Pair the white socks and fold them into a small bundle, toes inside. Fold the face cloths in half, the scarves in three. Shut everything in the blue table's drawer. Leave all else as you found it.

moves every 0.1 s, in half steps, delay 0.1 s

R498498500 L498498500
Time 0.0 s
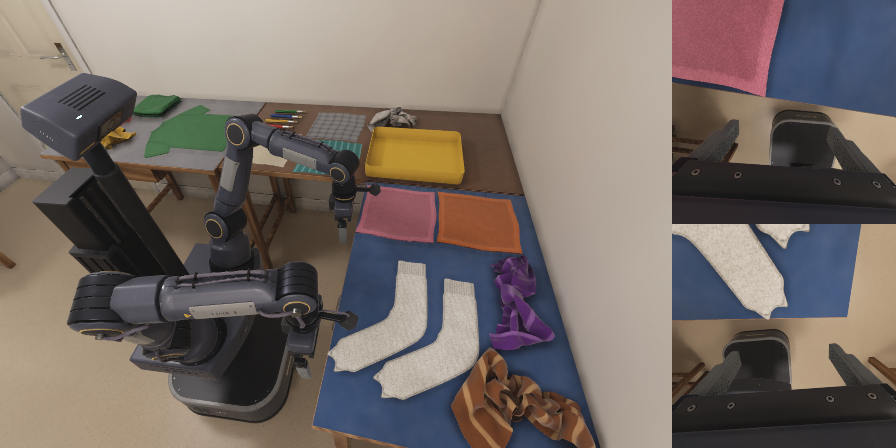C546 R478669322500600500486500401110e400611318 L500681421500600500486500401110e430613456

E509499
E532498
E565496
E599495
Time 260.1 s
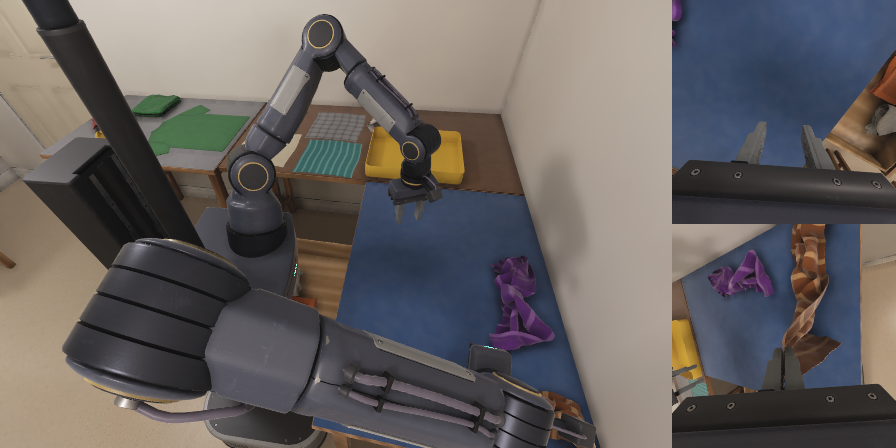C546 R549634296527586544480549415002e464545278 L542653400500600499403500477043e491557448

R472444532489496492500
R473444534490496489500
R473444534490496489500
R473442534488496490500
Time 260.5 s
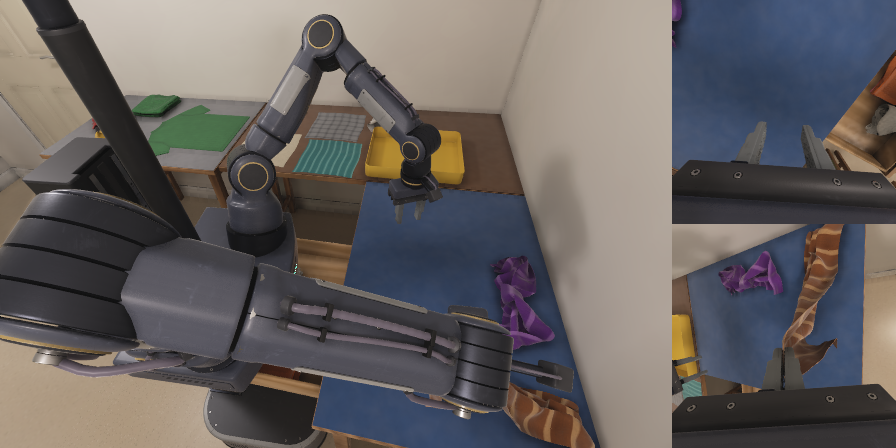C546 R544622303532587538486544411002e453539282 L542653400500600499403500477043e491557448

R477440534488498490500
R479442533490498489500
R481440533490496489500
R481440533490496489500
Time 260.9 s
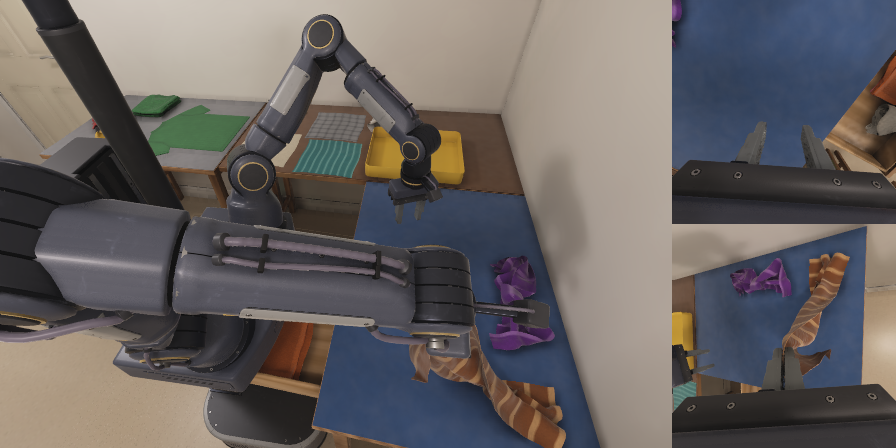C546 R539610310539587532491538408002e442535284 L542653400500600499403500477043e491557448

R483440533490496489500
R483440533490496489500
R483440533490496489500
R486446530491496491500
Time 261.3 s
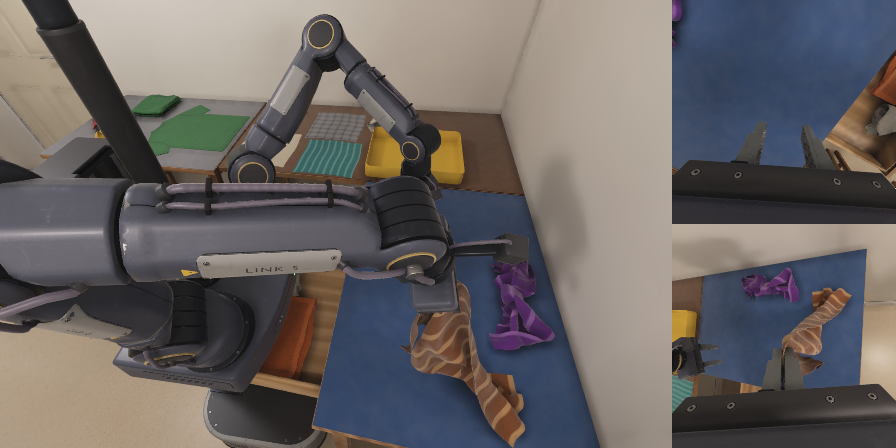C546 R536598317544586527496531405002e434534285 L542653400500600499403500477043e491557448

R488452526493498491500
R491460522495498493500
R490466518495498495500
R494474515495498497500
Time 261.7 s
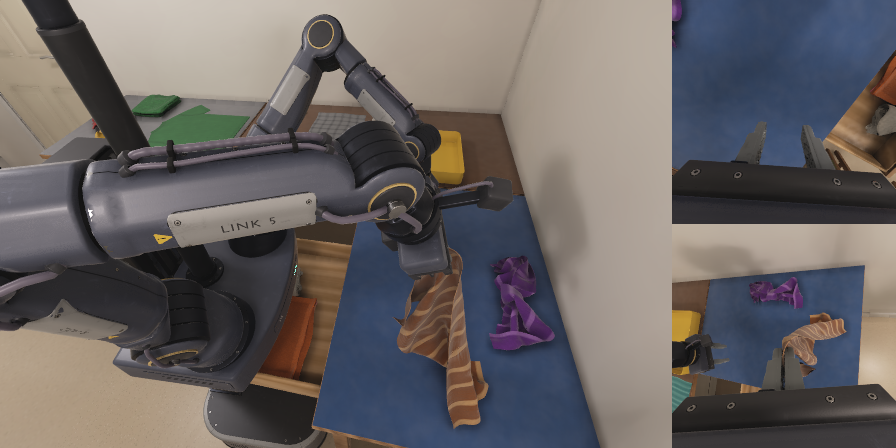C546 R534589322548584523499527404002e431534285 L542653400500600499403500477043e492557448

R495480511497500496500
hold
R496496501
hold
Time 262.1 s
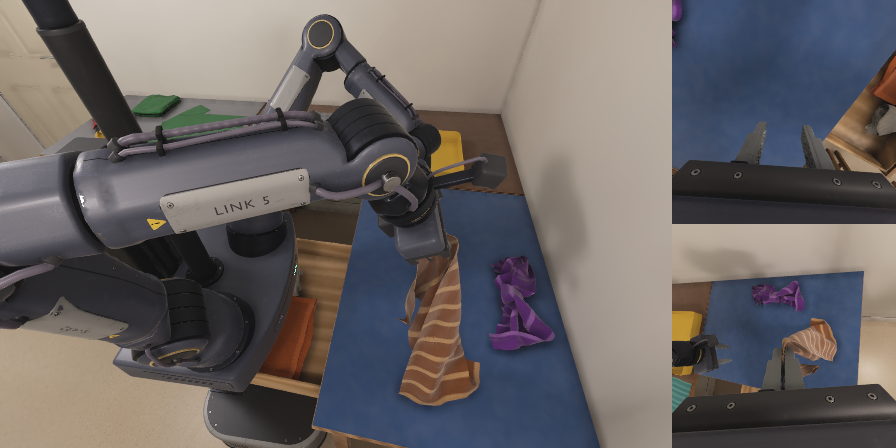C546 R534587323550584522500526403002e431533285 L542653400500600499403500477043e492557448

hold
hold
hold
hold
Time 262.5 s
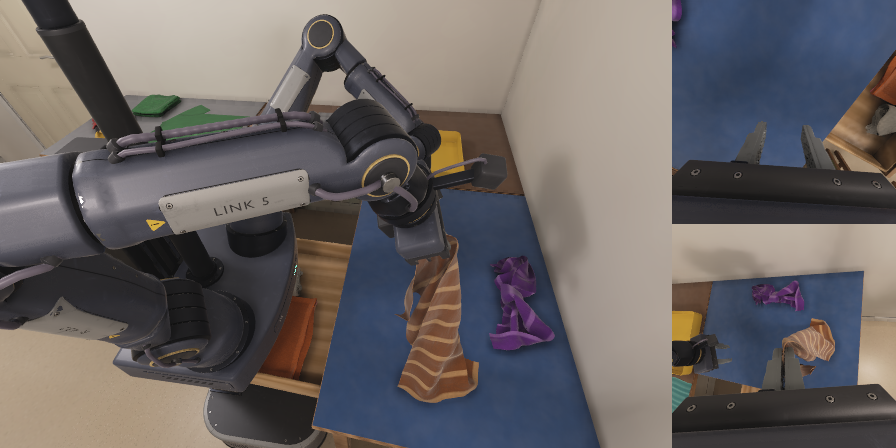C546 R534587323550584522500526403002e431533285 L542653400500600499403500477043e491557448

hold
hold
hold
hold
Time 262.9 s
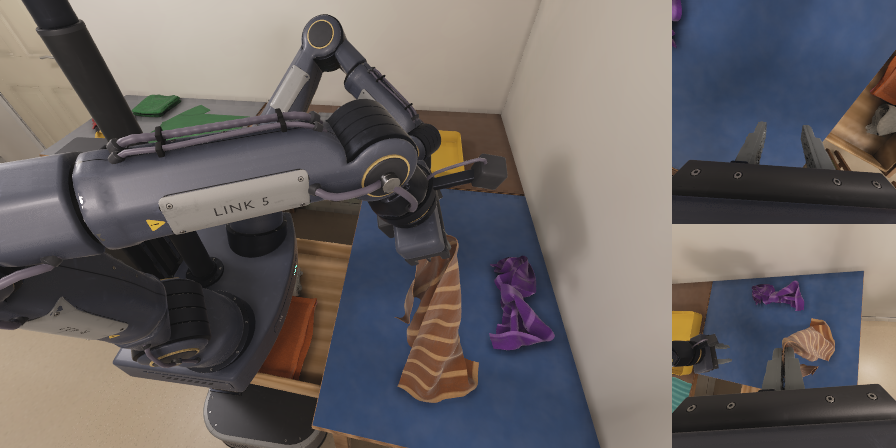C546 R534587323550584522500526403002e431533285 L542653400500600499403500477043e491557448

hold
hold
hold
hold
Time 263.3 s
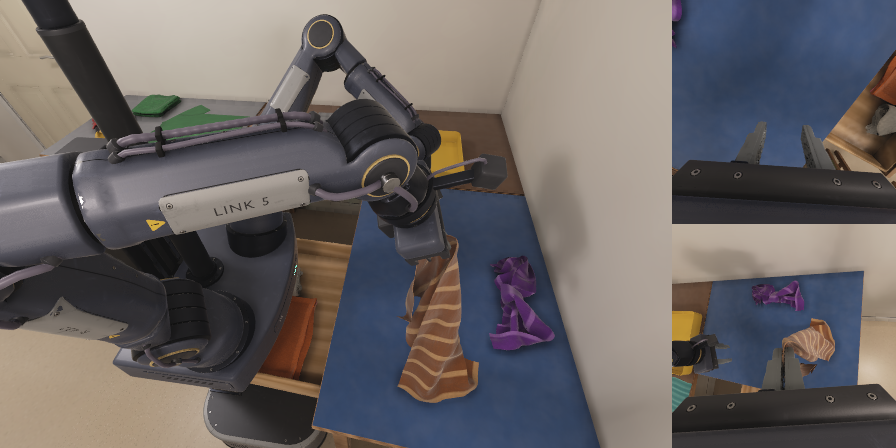C546 R534587323550584522500526403002e431533285 L542653400500600499403500477043e491557448

hold
hold
hold
hold
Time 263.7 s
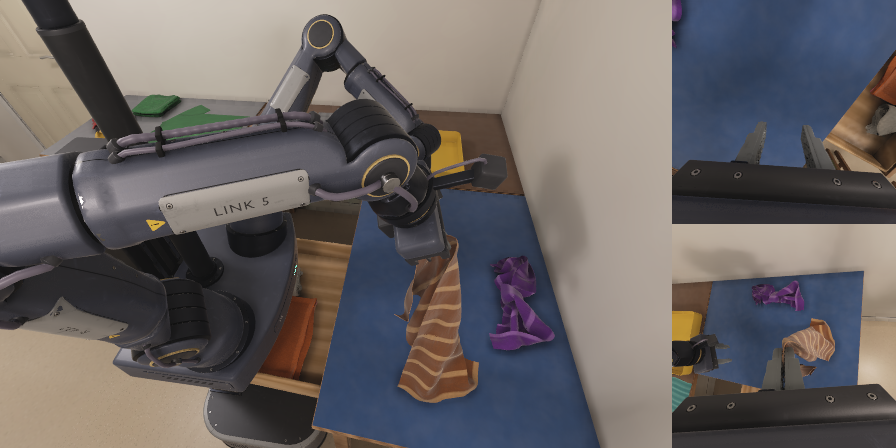C546 R534587323550584522500526403002e431533285 L542653400500600499403500477043e491557448

hold
hold
hold
hold
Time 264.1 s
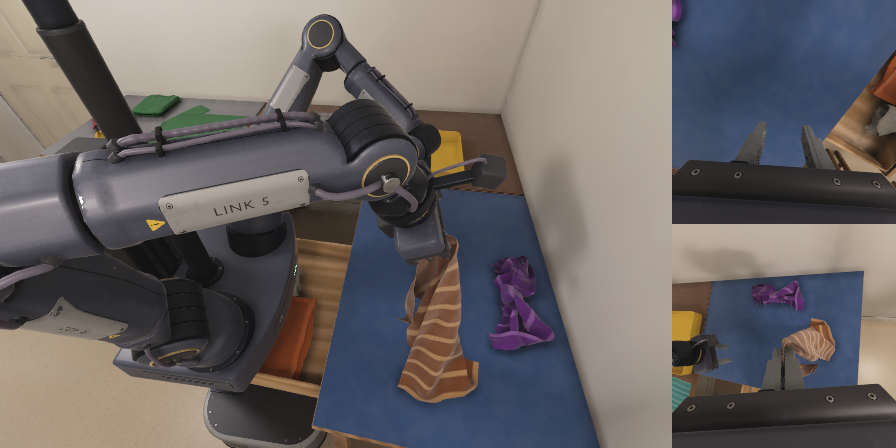C546 R534587323550584522500526403002e431533285 L542653400500600499403500477043e491557448

hold
hold
hold
hold
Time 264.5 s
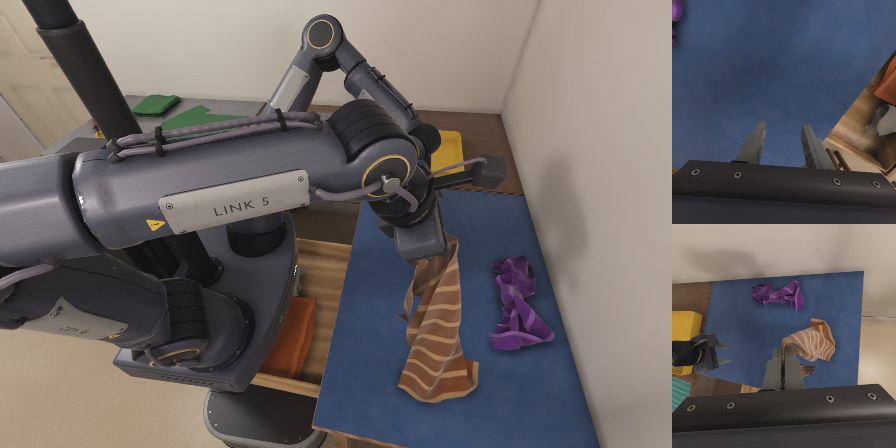C546 R534587323550584522500526403002e431533285 L542653400500600499403500477043e491557448

hold
hold
hold
hold
hold
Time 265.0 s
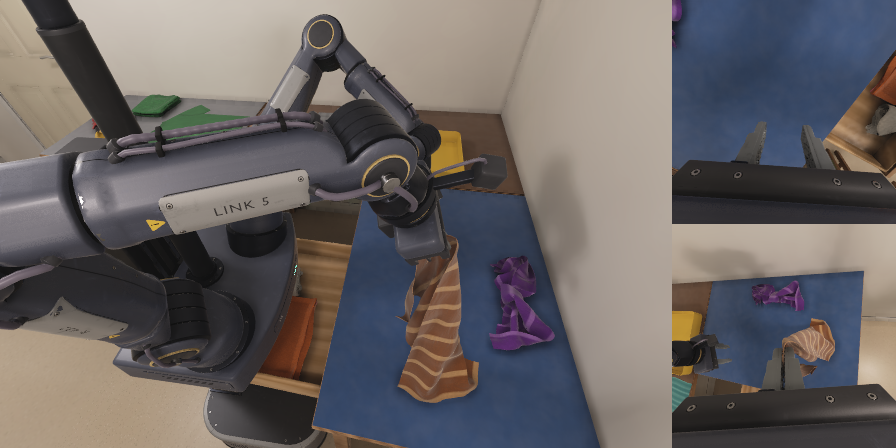C546 R534587323550584522500526403002e431533285 L542653400500600499403500477043e491557448

hold
hold
hold
hold
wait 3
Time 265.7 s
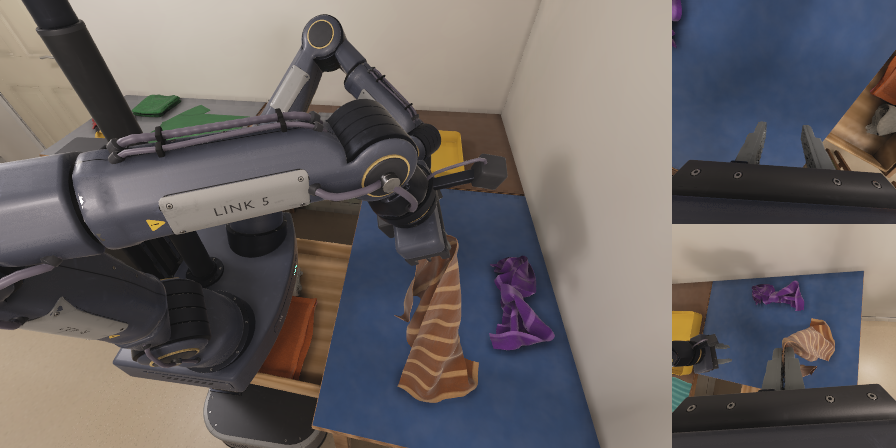C546 R534587323550584522500526403002e431533285 L542653400500600499403500477043e491557448

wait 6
R496494501498498498500 L496492499498500498503
R496486501 L496484499495502497500
R496478501499500496500 L494474499492504497500
R498472500499500494500 L492466499488504498503
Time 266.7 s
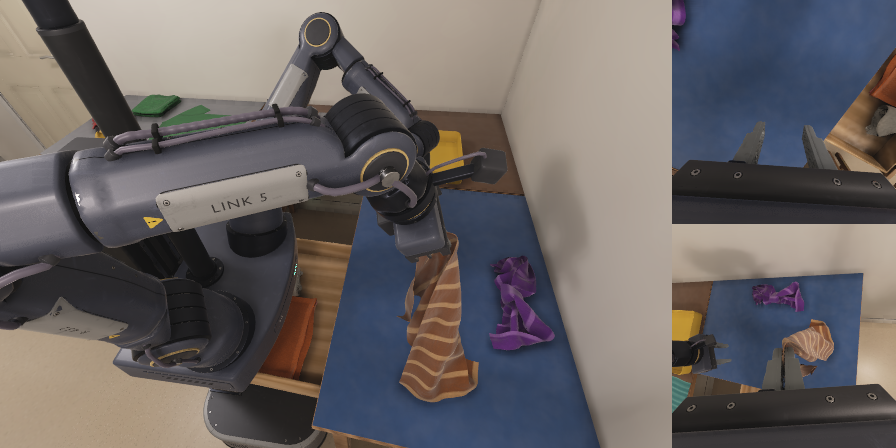C546 R534585323551583522500525403002e430534284 L541650400502600496402501479046e489556449

R498466502499500492500 L492458497485506494500
R498458502499500492500 L492450497483506492504
R499450504499500490500 L489440495481508493500
R499446504498500488500 L487434496477508493503
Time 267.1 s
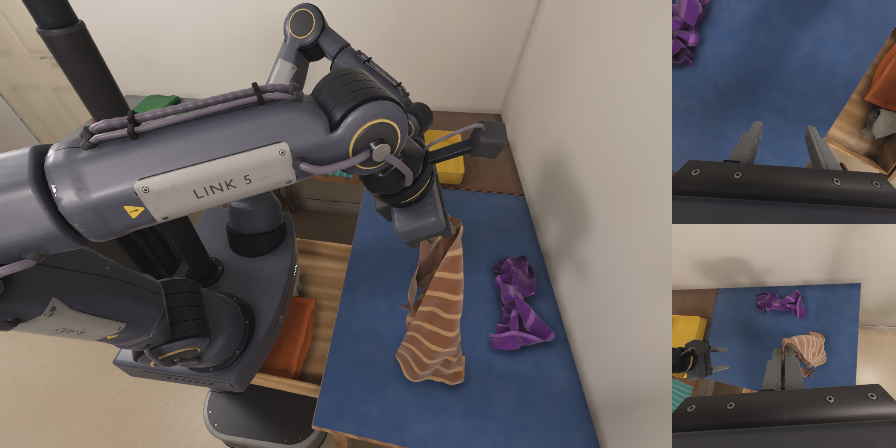C546 R534576324555580521502524403002e428534284 L540640399506599484401503483053e479551453

R497444505498500488500 L485430494475510492500
R496442503498500488500 L485430494475510492505
R498442502498500488500 L487430494472510490500
R501444504498500486500 L489430494470510490504e445488512
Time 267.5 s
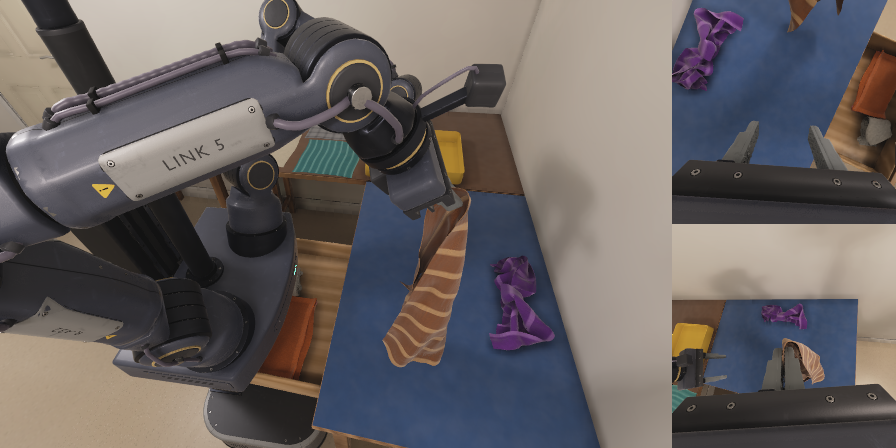C546 R534564325562576520504523403002e426534283 L537625398510593465401507489061e466546455

R499450504498500486500 L489436494470512490500
R498456502498500486500 L489444495470512488500
R498464502498500488500 L492454497481516483500
R498470502499498492500 L493464497493520479500
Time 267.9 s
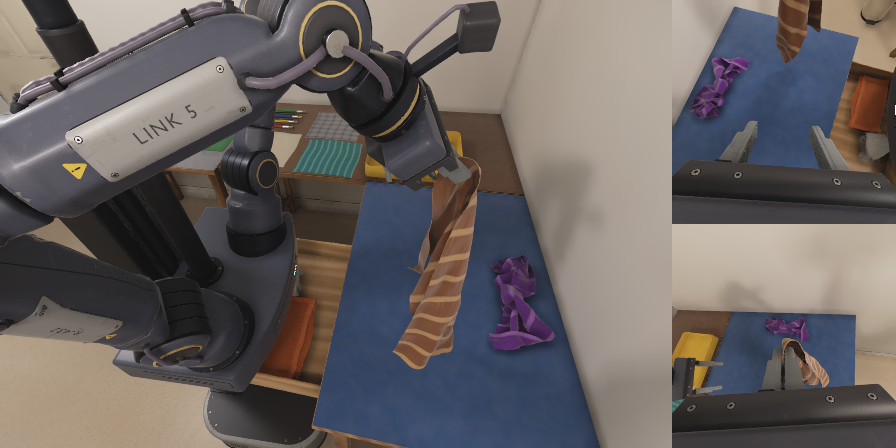C546 R534555325569570519506521402002e425534283 L535613397514584447401515497065e456544456

R498474500 L493468497501522476500
R498476500499500496500 L494470499504522473503
R496476501 L494470499504520473500
R496476501499500496500 L494470499504522475500e468484476
